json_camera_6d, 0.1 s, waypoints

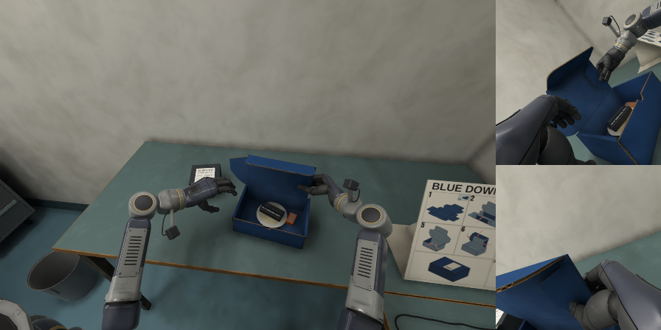R 178 69 683, -82 8 57, 39 -65 65, 2, tips 16 41 122, 20 58 125, 4 59 124, -12 61 121, -27 62 109. L -75 115 660, 52 38 76, -69 71 12, 65, tips 15 -7 124, 21 -87 125, 4 -86 125, -13 -88 122, -27 -88 109. Base. Camera 646, 0 -75 -66
{"right": {"position": [0.178, 0.069, 0.683], "rotation": [-0.419, -0.757, -0.501, 0.394, -0.649, 0.651], "gripper": 0.002, "thumb": [0.016, 0.041, 0.122], "index": [0.020, 0.058, 0.125], "middle": [0.004, 0.059, 0.124], "ring": [-0.012, 0.061, 0.121], "little": [-0.027, 0.062, 0.109]}, "left": {"position": [-0.075, 0.115, 0.660], "rotation": [0.497, 0.592, -0.634, -0.694, 0.710, 0.119], "gripper": 0.065, "thumb": [0.015, -0.007, 0.124], "index": [0.021, -0.087, 0.125], "middle": [0.004, -0.086, 0.125], "ring": [-0.013, -0.088, 0.122], "little": [-0.027, -0.088, 0.109]}, "base": [0.000, 0.000, 0.000]}

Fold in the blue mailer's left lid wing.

{"right": {"position": [0.179, 0.072, 0.685], "rotation": [-0.427, -0.761, -0.488, 0.395, -0.642, 0.657], "gripper": 0.000, "thumb": [0.015, 0.062, 0.113], "index": [0.020, 0.043, 0.119], "middle": [0.005, 0.048, 0.119], "ring": [-0.012, 0.059, 0.120], "little": [-0.027, 0.062, 0.109]}, "left": {"position": [-0.088, 0.105, 0.652], "rotation": [0.685, 0.210, -0.697, -0.377, 0.922, -0.093], "gripper": 0.065, "thumb": [0.015, -0.007, 0.124], "index": [0.021, -0.087, 0.125], "middle": [0.004, -0.086, 0.125], "ring": [-0.013, -0.087, 0.122], "little": [-0.027, -0.088, 0.109]}, "base": [0.000, 0.000, 0.000]}
